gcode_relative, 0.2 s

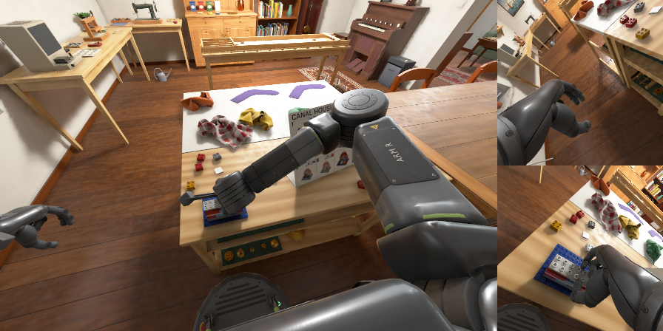R 375 -4 85, -7 8 -99, 100 -1 -7, 16, tips 17 25 107, 18 67 108, 6 45 65, -10 42 58, -22 41 52. L 360 431 131, 0 0 -100, -100 9 0, 42, tips 15 -18 124, 24 -75 125, 7 -75 126, -10 -41 66, -21 -39 60. Base. Head -13 46. Camera 94 -16 586, 64 -16 -75, -23 -97 1

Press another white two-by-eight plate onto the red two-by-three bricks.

T1 G91 G1 X0.1 Y0.5 Z-1.8 A0.2 B0.0 C0.0 S0.7
